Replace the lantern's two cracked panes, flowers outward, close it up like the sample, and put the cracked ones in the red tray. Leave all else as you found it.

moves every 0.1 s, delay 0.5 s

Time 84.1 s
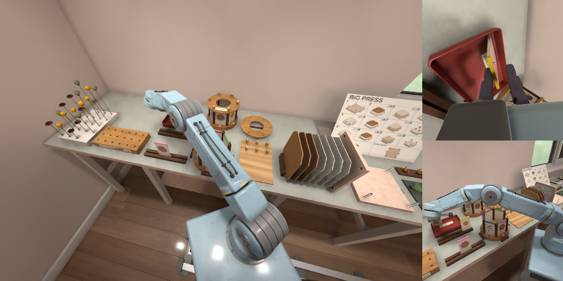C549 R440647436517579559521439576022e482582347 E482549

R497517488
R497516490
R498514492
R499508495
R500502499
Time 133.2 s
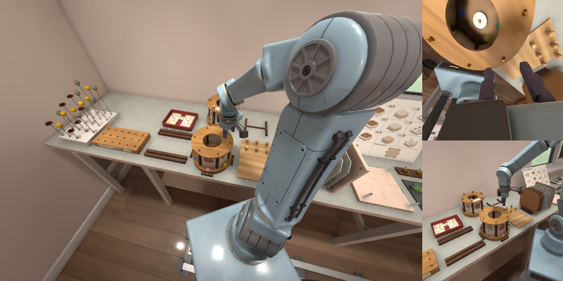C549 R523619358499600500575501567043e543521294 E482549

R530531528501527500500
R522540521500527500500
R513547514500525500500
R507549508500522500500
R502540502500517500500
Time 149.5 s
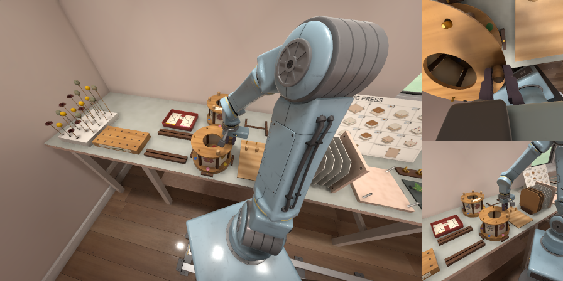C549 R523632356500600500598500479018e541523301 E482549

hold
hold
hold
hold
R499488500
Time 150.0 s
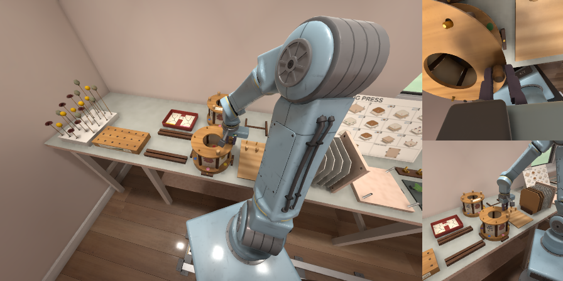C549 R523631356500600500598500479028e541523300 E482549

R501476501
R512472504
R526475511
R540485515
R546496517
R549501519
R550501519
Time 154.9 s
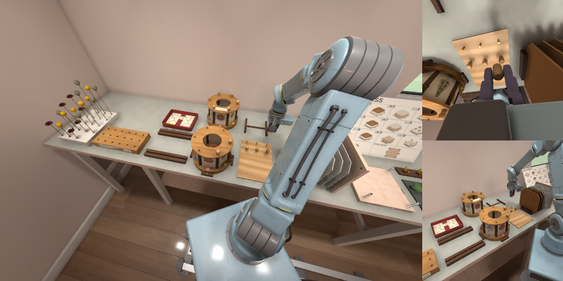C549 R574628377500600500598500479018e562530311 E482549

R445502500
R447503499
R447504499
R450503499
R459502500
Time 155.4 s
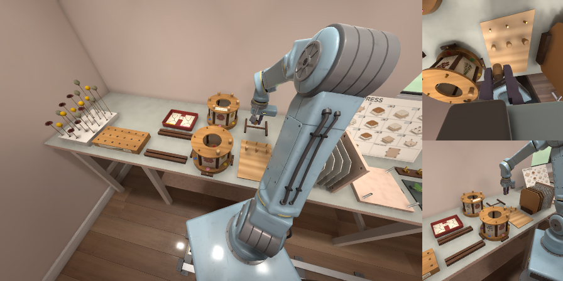C549 R547620377500600500598500479018e550526307 E482549

R470502500
R485501500e499502504
R495500500
hold
hold
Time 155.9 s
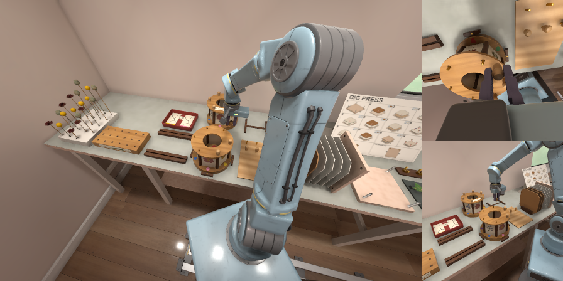C549 R521622376501600500598499479018e542527310 E482549

hold
hold
R501509500
R501518500
R500519500
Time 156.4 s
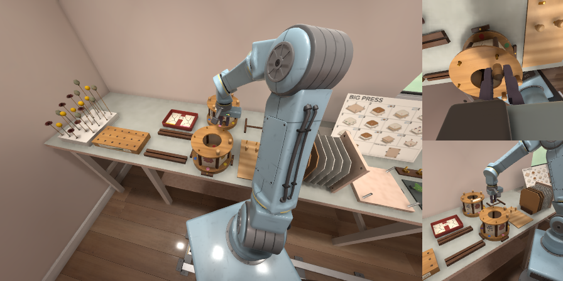C549 R517622376500600500598500479018e541527311 E482549

R500514500
R500508500
hold
hold
hold
R500504500
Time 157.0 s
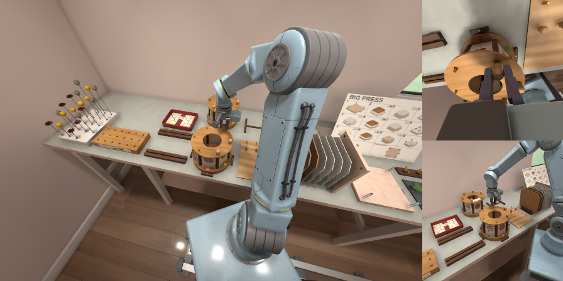C549 R517628376500600500598500479018e541529315 E482549

R500508500
R500509500
R500510500
hold
hold
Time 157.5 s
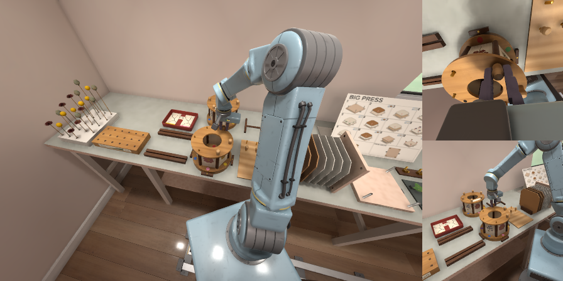C549 R517630376500600500598500479018e541529316 E482549

hold
R500504500
R500500500
R500499500
hold
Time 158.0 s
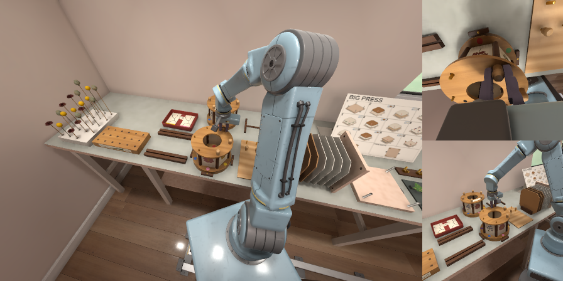C549 R517631376501600501598499479017e541530317 E482549

hold
R500499500500500500510
hold
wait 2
R501500500
hold
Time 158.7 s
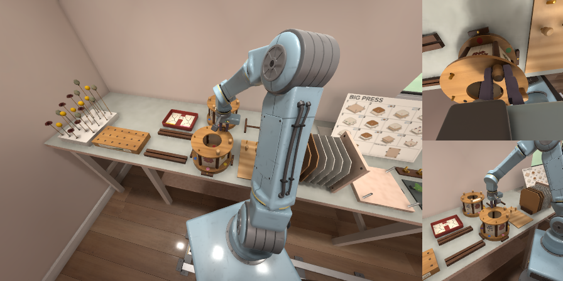C549 R517631376500600500598500479019e541530316 E482549

hold
R500489500
R501477500
R511472498
R524475495
R537487493
R544501492
R546514492
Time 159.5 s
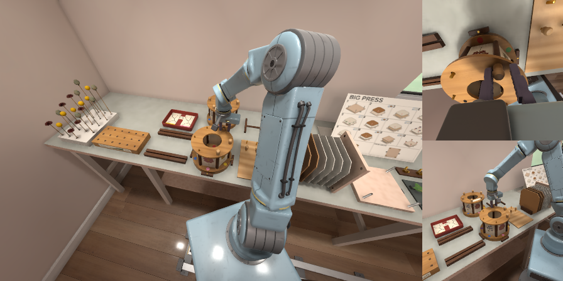C549 R517628376500600500598500479028e541528314 E482549

R542523492
R534533493
R526541495e518510520
R515545497e516514526
R508545499e511516529
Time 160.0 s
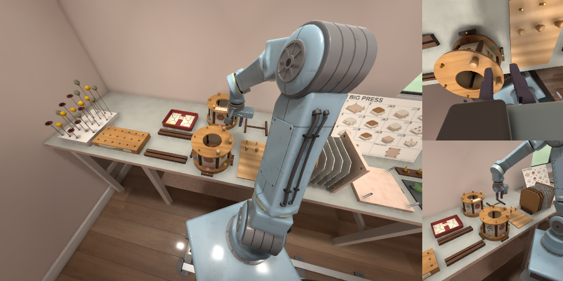C549 R534621373500600500598500479028e546525305 E482549

R502538500
R500527500
R500514500
hold
hold
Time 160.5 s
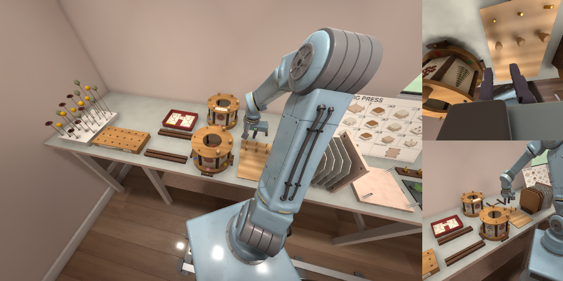C549 R548642370500600500598500479028e554531317 E482549

hold
hold
R500510500
R500520500
R501522500
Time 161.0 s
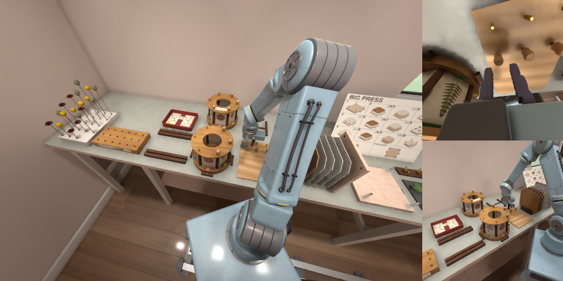C549 R548652370500600500598500479028e555534322 E482549

R502518500
R502511500
hold
hold
R500499500500500500472
R500500500
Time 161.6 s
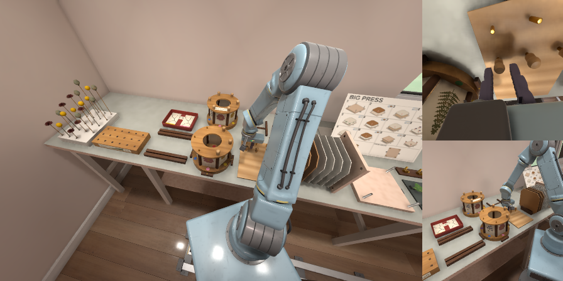C549 R549659370500600500598500479028e555539328 E482549

hold
hold
hold
hold
hold
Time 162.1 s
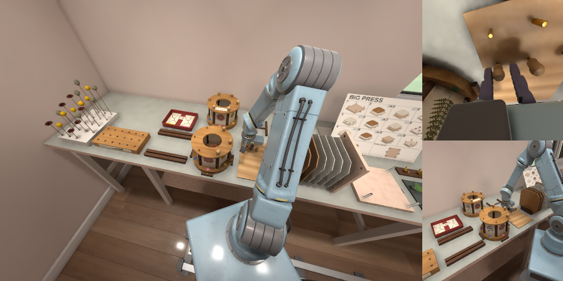C549 R549661370500600500598500479022e555539329 E482549

hold
R500489500
R500477500
R500464499
R499456500
R497451500
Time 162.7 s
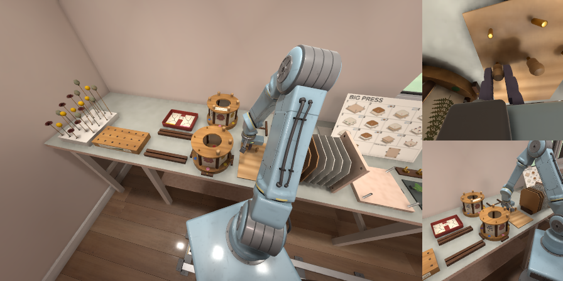C549 R549661370500600500598500479018e555539329 E482549

R493452501
R485455503
R476459505
R466469507
R459479508
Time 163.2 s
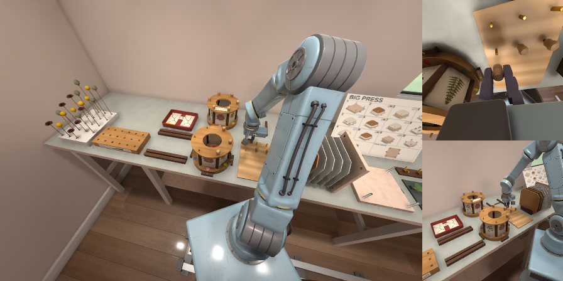C549 R549641370500600500598500479018e553530314 E482549

R453488510e490502507
R451496510500501500500
R452501510
R452503510
R453503510
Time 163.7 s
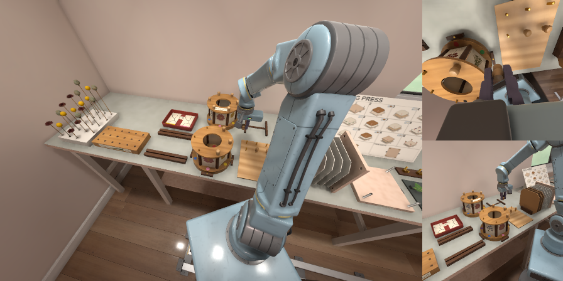C549 R534621373500600500598500479018e545525306 E482549

R455503509
R463503507
R474502505
R488501503
R496500501
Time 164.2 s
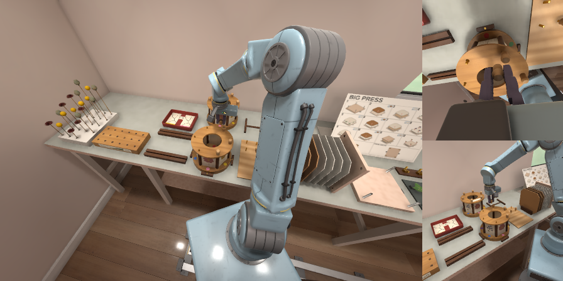C549 R508621379501600500598499478018e538529315 E482549

hold
hold
hold
R501509500
R501518500
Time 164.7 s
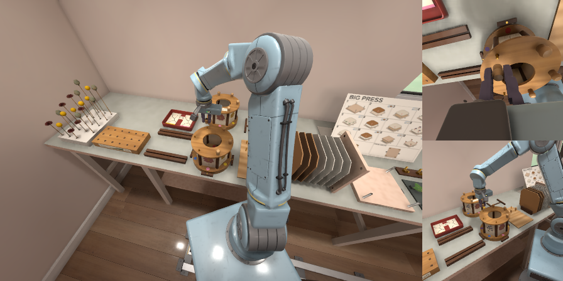C549 R496622381501600500598499478018e533531320 E482549

R500519501
R500515500
R501508500
hold
R500500500
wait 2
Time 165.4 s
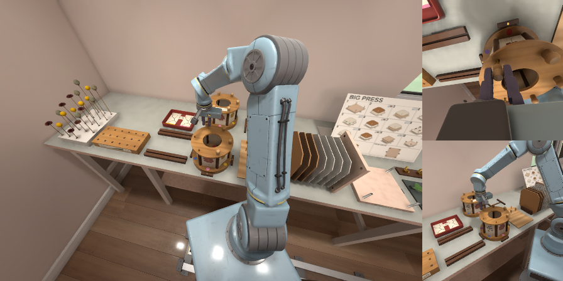C549 R496628381501600500598499478018e533533323 E482549

R500504500
R500507500
R500509500
R500509500
R500510500
hold
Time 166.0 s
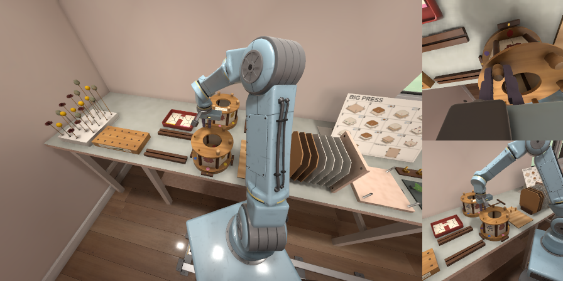C549 R496630381501600500598499478018e533534324 E482549

hold
hold
R500503500
R500499500
R500498500
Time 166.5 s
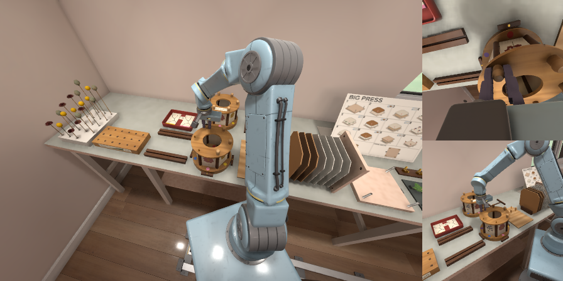C549 R496631382501600501598499478018e532534325 E482549

hold
hold
hold
R500499500
R500498500
hold
